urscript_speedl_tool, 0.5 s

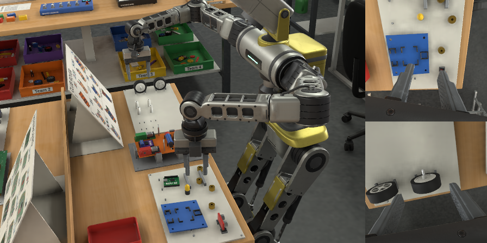R -229 869 1798, 0 100 0, -97 0 -24, 72. L 1 798 1031, 0 100 0, 100 0 -2, 38. Base. Camera 948, -2 53 85, 100 5 0

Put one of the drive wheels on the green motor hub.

speedl(in_tool([0.002, 0.001, 0.056, 0.00, 0.00, 0.00]), a=5) # right
rq_move(88) # right
speedl(in_tool([0.000, 0.000, 0.000, 0.00, 0.00, 0.00]), a=5) # left
rq_move(167) # left
set_base([0.000, 0.000, 0.000])
